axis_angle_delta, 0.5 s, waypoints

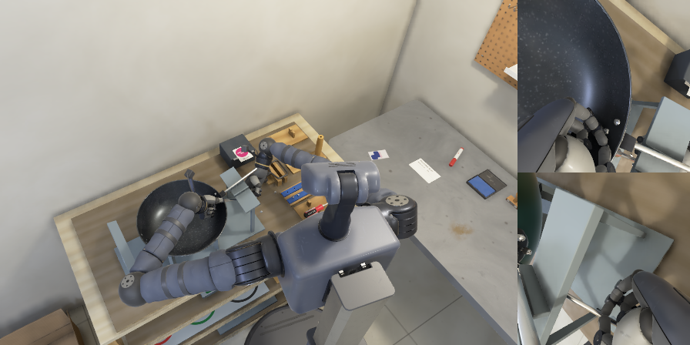R 469 73 111, -95 24 -22, 32 52 -79, 0, tips 18 41 105, 19 56 107, 7 45 63, -11 43 56, -22 42 51. L 461 198 179, 13 -87 -48, -44 -48 75, 0, tips 18 -36 107, 19 -53 108, 6 -44 65, -10 -41 59, -22 -41 53. Base. Camera -417 386 1478, 58 -22 -78, -33 -94 2

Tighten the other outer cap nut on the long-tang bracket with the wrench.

right position: 0.2 0.0 -0.2; rotation: 0.13 -0.87 -0.48 8.9; thumb: 0.4 2.4 -1.9; index: 0.9 -3.1 -3.2; ring: 0.1 -0.1 0.0; little: 0.1 -0.1 0.0
left position: -0.1 -0.1 0.2; rotation: -0.12 0.88 0.46 39.9; gripper: 0.4; thumb: 0.0 0.4 0.0; index: -0.1 -0.6 0.0; middle: 0.0 0.0 0.0; ring: 0.0 0.1 0.1; little: 0.0 0.1 0.1
base: 0.0 0.0 0.0
